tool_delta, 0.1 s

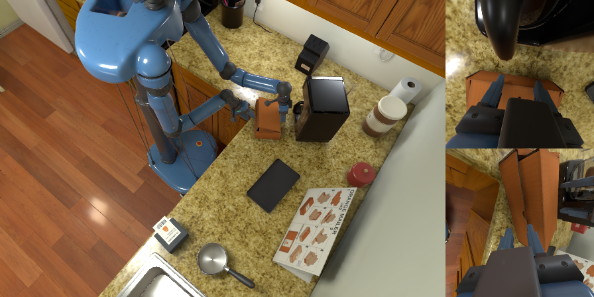R 179 1371 880, 62 79 -4, 78 -62 -6, 31. L 366 1366 892, 17 99 -4, -7 -3 -100, 64. Base. Camera 1458, 2 90 44, 100 -2 0

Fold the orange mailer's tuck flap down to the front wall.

R460490467486500500504 L465502467503498500500 B500500500
